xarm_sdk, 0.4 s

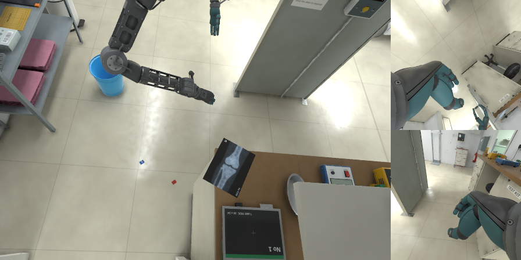R 361 -306 802, 2 41 -91, 100 -3 1, 39, tips 15 20 124, 21 74 125, 4 74 125, -12 74 122. L 326 137 887, 20 -98 -4, -15 -8 99, 39, tips 15 -19 124, 21 -73 126, 4 -73 125, -12 -74 122. Base. Camera 308 -1062 1910, 4 43 -90, 96 22 15
right.set_servo_cartesian([361.3, -305.7, 801.5, 179.2, -24.0, 88.7])
right.set_gripper_position(344)
right.move_thumb(15.3, 20.1, 123.9)
right.move_index(21.0, 74.0, 125.2)
right.move_middle(4.2, 73.7, 125.1)
right.move_ring(-12.2, 74.2, 121.9)
left.set_servo_cartesian([326.4, 137.2, 886.8, 92.6, -9.2, 11.4])
left.set_gripper_position(346)
left.move_thumb(15.0, -19.3, 123.9)
left.move_index(21.3, -73.5, 125.6)
left.move_middle(4.2, -73.3, 125.0)
left.move_ring(-12.4, -74.4, 121.5)
base.move(0.0, 0.0, 0.0)

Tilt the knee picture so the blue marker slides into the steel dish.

right.set_servo_cartesian([339.3, -314.9, 822.1, 194.7, -39.9, 55.5])
right.set_gripper_position(342)
right.move_thumb(15.4, 19.8, 124.0)
right.move_index(20.9, 73.6, 125.3)
right.move_middle(4.3, 73.7, 125.2)
right.move_ring(-12.2, 74.0, 121.9)
left.set_servo_cartesian([342.6, 108.6, 881.8, 92.5, -9.3, 13.6])
left.set_gripper_position(350)
left.move_thumb(15.0, -19.4, 123.9)
left.move_index(21.3, -73.4, 125.6)
left.move_middle(4.2, -73.5, 125.1)
left.move_ring(-12.7, -74.5, 121.1)
